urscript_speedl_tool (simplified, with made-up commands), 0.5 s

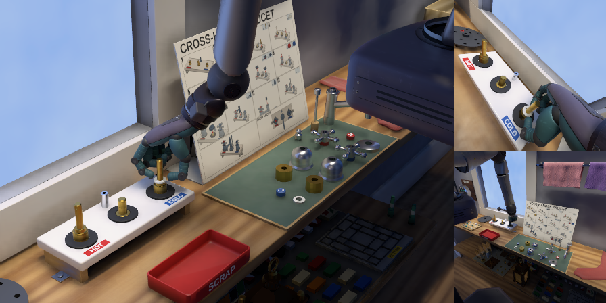R -118 661 1131, -6 99 -16, -98 -2 21, 14, tips 17 26 106, 18 67 108, 7 44 73, -10 42 63, -22 40 57. Base. Camera 734, 1 47 88, 100 -1 0

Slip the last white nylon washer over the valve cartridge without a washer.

speedl(in_tool([0.010, 0.002, -0.064, 0.00, 0.00, 0.00]), a=5)
rq_move(217)
set_thumb([0.000, 0.000, 0.000])
set_index([0.000, 0.000, 0.000])
set_middle([0.000, 0.000, 0.003])
set_ring([0.000, -0.002, 0.001])
set_little([0.002, -0.002, 0.002])
set_base([0.000, 0.000, 0.000])
